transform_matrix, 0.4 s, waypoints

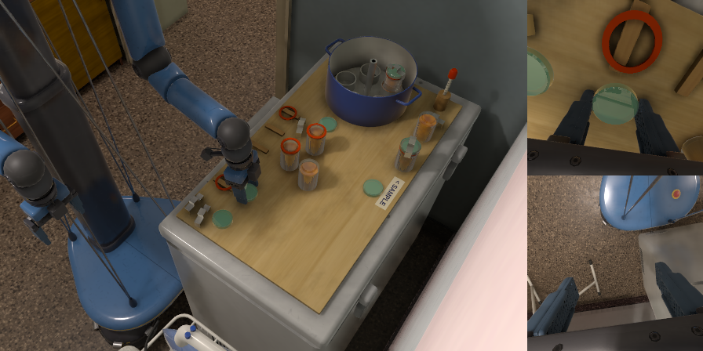R 174 -215 953, 0 0 -100, 0 100 0, 94. L 444 155 879, 12 2 -99, -17 99 0, 52. Base. Camera 922 -406 2000, -34 46 -82, 81 59 -1
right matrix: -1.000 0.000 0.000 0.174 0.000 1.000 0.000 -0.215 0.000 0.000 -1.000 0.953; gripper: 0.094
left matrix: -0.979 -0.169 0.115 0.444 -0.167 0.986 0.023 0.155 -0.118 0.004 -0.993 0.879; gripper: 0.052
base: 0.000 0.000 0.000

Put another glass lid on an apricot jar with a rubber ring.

left matrix: -0.979 -0.168 0.117 0.450 -0.167 0.986 0.022 0.183 -0.119 0.002 -0.993 0.938; gripper: 0.042
